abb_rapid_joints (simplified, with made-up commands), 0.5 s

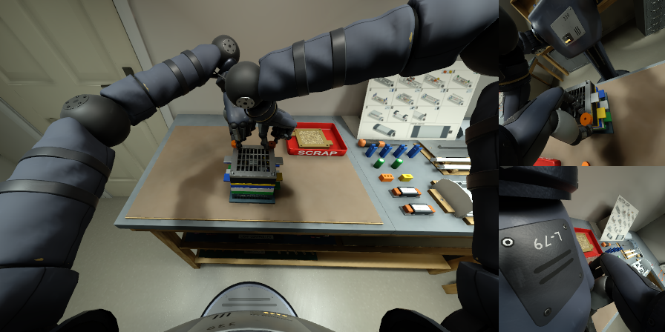R joints 126 12 -114 103 93 -94 131, 503 -65 151, 1 0 -100, 65 -76 0, 13, tips 14 27 124, 15 66 125, 7 44 63, -10 43 56, -22 42 52. L joints 96 12 -83 61 128 -110 -101, 506 36 152, 0 0 -100, 94 35 0, 14, tips 18 -26 124, 15 -65 125, 6 -45 63, -10 -43 56, -22 -42 51. Torso joints 616. Base. Head 0 48. Camera 129 -1 465, 67 0 -74, 0 -100 0
T_ROB_R: MoveAbsJ [125.9,12.5,-114.3,102.9,93.4,-93.7,130.6], v10, fine, tool0;
T_ROB_R: g_MoveTo 13.2;
T_ROB_R: Set_thumb [13.6,27.2,124.0];
T_ROB_R: Set_index [15.4,66.3,125.3];
T_ROB_R: Set_middle [6.6,44.4,62.9];
T_ROB_R: Set_ring [-9.8,43.3,56.3];
T_ROB_R: Set_little [-22.5,41.5,51.6];
T_ROB_L: MoveAbsJ [95.9,12.4,-82.8,61.1,128.1,-110.3,-100.6], v10, fine, tool0;
T_ROB_L: g_MoveTo 13.8;
T_ROB_L: Set_thumb [17.8,-26.2,124.3];
T_ROB_L: Set_index [15.4,-65.3,125.3];
T_ROB_L: Set_middle [6.3,-44.7,62.6];
T_ROB_L: Set_ring [-10.4,-42.9,55.9];
T_ROB_L: Set_little [-22.0,-42.0,51.1];
Set_torso [615.7];
Set_base [0.0,0.0,0.0];
Set_head [-0.1,48.0];

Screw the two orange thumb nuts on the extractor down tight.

T_ROB_R: MoveAbsJ [125.7,12.4,-114.3,102.8,93.5,-93.7,130.6], v10, fine, tool0;
T_ROB_R: g_MoveTo 21.6;
T_ROB_R: Set_thumb [14.6,22.2,124.0];
T_ROB_R: Set_index [15.4,71.3,125.3];
T_ROB_R: Set_middle [6.6,43.7,72.5];
T_ROB_R: Set_ring [-9.7,40.7,63.1];
T_ROB_R: Set_little [-21.3,38.2,56.1];
T_ROB_L: MoveAbsJ [96.0,12.2,-83.0,60.9,127.9,-110.5,-100.5], v10, fine, tool0;
T_ROB_L: g_MoveTo 21.9;
T_ROB_L: Set_thumb [15.4,-21.2,124.3];
T_ROB_L: Set_index [14.7,-72.5,125.3];
T_ROB_L: Set_middle [6.3,-44.4,69.6];
T_ROB_L: Set_ring [-10.4,-40.5,63.9];
T_ROB_L: Set_little [-21.7,-39.6,57.0];
